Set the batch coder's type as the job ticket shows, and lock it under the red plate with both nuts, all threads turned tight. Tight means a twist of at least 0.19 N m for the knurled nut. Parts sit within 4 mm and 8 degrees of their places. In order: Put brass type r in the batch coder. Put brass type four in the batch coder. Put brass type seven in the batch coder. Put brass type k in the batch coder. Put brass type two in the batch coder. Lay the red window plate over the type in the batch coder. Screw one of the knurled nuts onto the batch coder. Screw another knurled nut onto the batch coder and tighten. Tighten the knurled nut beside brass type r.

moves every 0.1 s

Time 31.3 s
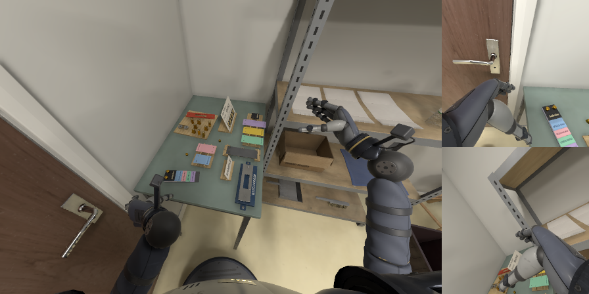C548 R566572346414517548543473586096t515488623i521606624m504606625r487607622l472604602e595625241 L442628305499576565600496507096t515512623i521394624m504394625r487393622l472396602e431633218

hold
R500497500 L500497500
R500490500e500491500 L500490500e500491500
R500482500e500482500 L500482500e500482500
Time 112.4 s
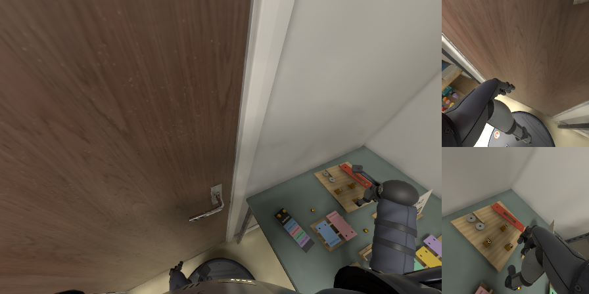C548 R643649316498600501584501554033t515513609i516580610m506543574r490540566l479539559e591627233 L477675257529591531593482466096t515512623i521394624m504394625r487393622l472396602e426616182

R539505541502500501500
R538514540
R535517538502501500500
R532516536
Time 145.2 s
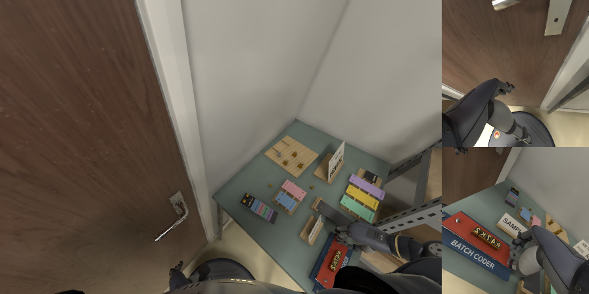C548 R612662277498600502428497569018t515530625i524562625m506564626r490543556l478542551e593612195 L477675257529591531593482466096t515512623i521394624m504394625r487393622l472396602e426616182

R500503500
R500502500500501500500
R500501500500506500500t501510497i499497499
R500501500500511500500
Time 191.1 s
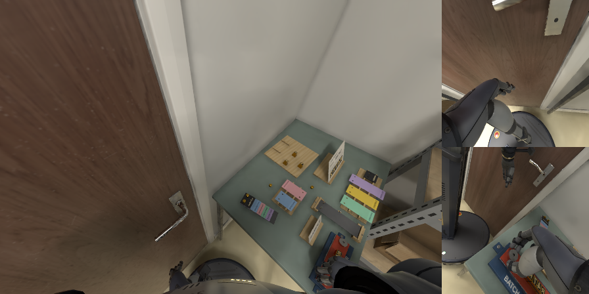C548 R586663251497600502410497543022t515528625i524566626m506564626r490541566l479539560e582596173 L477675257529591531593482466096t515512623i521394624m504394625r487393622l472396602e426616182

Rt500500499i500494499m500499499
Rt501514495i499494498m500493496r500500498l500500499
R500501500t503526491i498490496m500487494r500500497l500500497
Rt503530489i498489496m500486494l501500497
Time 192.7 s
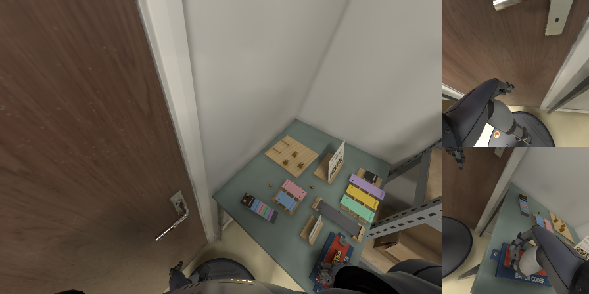C548 R585663251498600503451497587016t510531624i523558624m508565626r490542557l479541551e561593167 L477675258529590531592482466096t515512623i521394624m504394625r487393622l472396602e426616182

R503501502500519499500t511526490i499494498m497482492r500501499e489488493
R504500502501514500500t512526490i499495498
Rt513525490
R504501502500502499500t514525491
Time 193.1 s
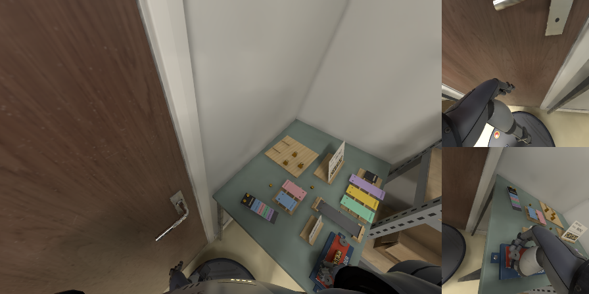C548 R585663251498600503467496594016t509531624i524558624m507566626r490543556l478542551e558590165 L477675258529590531592482466096t515512623i521394624m504394625r487393622l472396602e427616182

Rm499480491
hold
R501500501500500500500t513526490
hold
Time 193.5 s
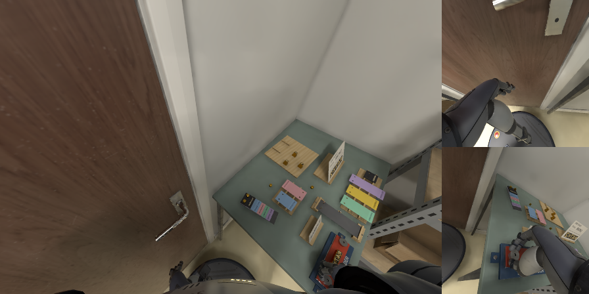C548 R585663251499600503467497594016t512531624i524558624m508566626r490543556l478542551e557590165 L477675257529591531592482466096t515512623i521394624m504394625r487393622l472396602e426616182

hold
Rm497479490
hold
R500500500500500500500t513527489
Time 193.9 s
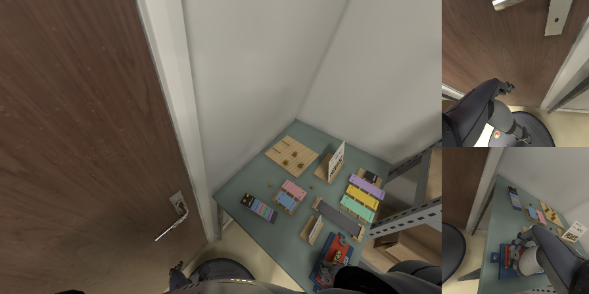C548 R585663251498600503467497594016t512531624i524558624m506566626r490543556l478542551e557590165 L477675257529591531592482466096t515512623i521394624m504394625r487393622l472396602e426616182

hold
hold
hold
Rt509518495i499496499m500486495
Rt502504499i500499500m500496499
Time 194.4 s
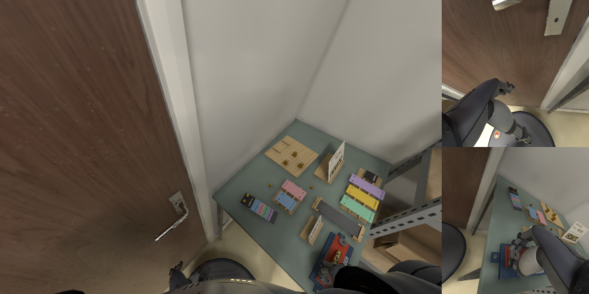C548 R585663250498600503466497594016t513531624i524559624m505566626r490543556l478542551e557590165 L477675257529591531593482466096t515512623i521394624m504394625r487393622l472396602e426616182

Rt500499500i500501500m500501500
Rt500498500i500503500m500502500
Rt501497500i500504500m500503500
Rt501494500i500506500m500505499r500500501l500500501
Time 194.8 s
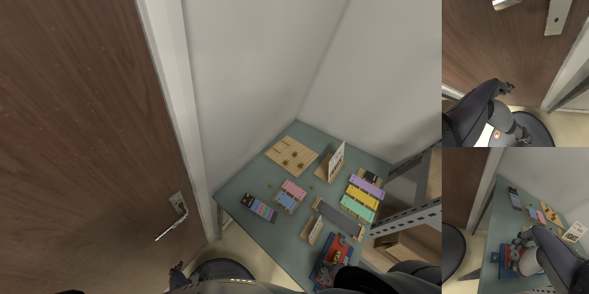C548 R585663250498600503467497594022t512528624i524561624m506569627r490543556l478542551e557590165 L477675257529591531593482466096t515512623i521394624m504394625r487393622l472396602e426616182

Rt502493500i500510501m500506499r500500503l500499503
Rt502495500m500502499r500499503l501497504
Rt502498500r500498507l501498505
Rm501498500r500499504l500499503
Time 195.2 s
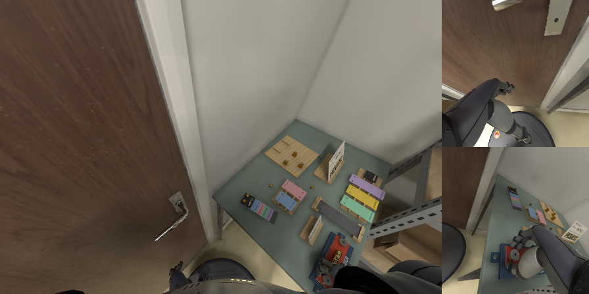C548 R585663250498600503467497594035t514522624i524570625m506573626r490542559l479540554e557590165 L477675257529591531593482466096t515512623i521394624m504394625r487393622l472396602e426616182

R501497501500501500500i499500500r500500504l500500502
R504486503500502500500r500500502l500500502
R510478508r500500502
R522480521500499500500r500500502e529510507
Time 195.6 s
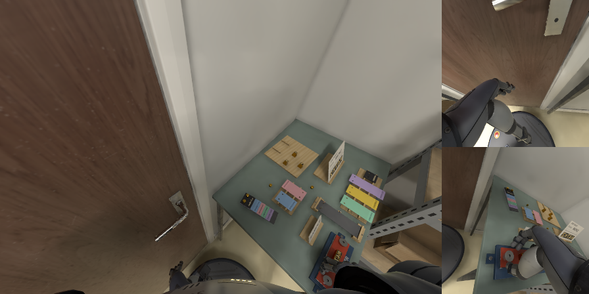C548 R587657252499600503469497595034t514522624i523571625m507571626r490541564l478539557e559589164 L477675257529591531592482466096t515512623i521394624m504394625r487393622l472396602e426616182

R531487531500493500500r500500502l500500502e550520517
R535494534500481500500r500499501e566522527
R534499533500470500500r500499501e565527540
R532503532500466500500e562524548
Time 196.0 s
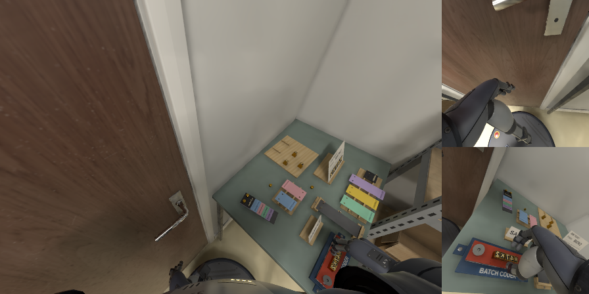C548 R601654266498600503445496583034t514522624i523571625m507571626r490540566l478539559e584599176 L477675257529591531593482466096t515512623i521394624m504394625r487393622l472396602e426616182

R529506529500467500500e560512548
R523511524500471499500
R517515517500476499500
R509516508500483500500
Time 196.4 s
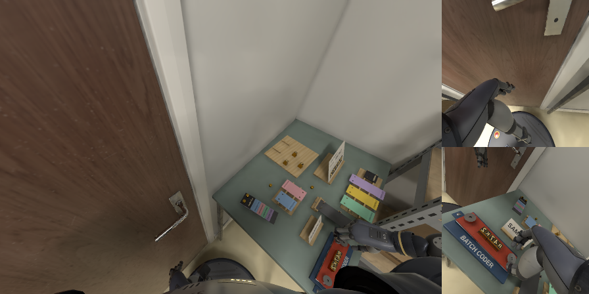C548 R612659276497600502414497551034t514522624i523571625m507571626r490540566l478539559e606602195 L477675257529591531592482466096t515512623i521394624m504394625r487393622l472396602e426616182

R503514502500491500500
R499508500500496500500
R499502499
hold
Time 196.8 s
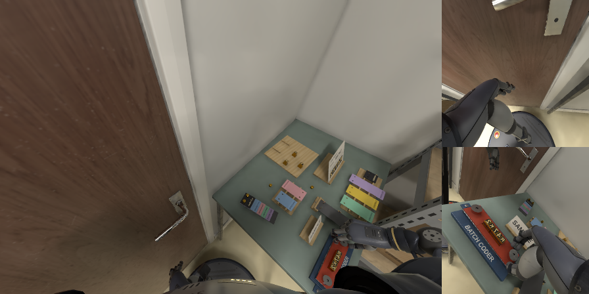C548 R612663277497600501410496543034t514522624i523571625m507571626r490540566l478539559e608603199 L477675257529591531593482466096t515512623i521394624m504394625r487393622l472396602e426616182

hold
Rt501505500i500495500m500493500
Rt501512500i500489500m500488500
Rm500492499
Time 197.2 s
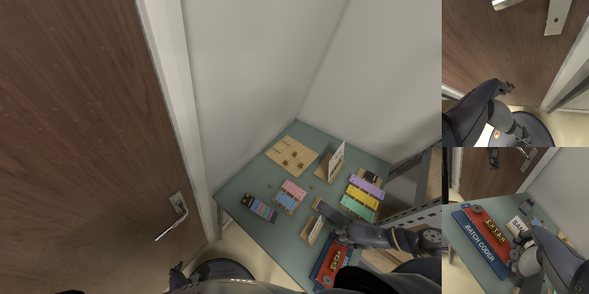C548 R612663277497600501410496543025t515526624i523566625m507566626r490540566l478539559e608602199 L477675257529591531593482466096t515512623i521394624m504394625r487393622l472396602e426616182

Rt500505499i500498499m500498498r500500499l501500500
Rt501513495i499497498m499494496r500500497l501500498
Rt502521492i499493497m499490495
R500500500500503500500t502518494i499494498m499491496r500500497l501500497
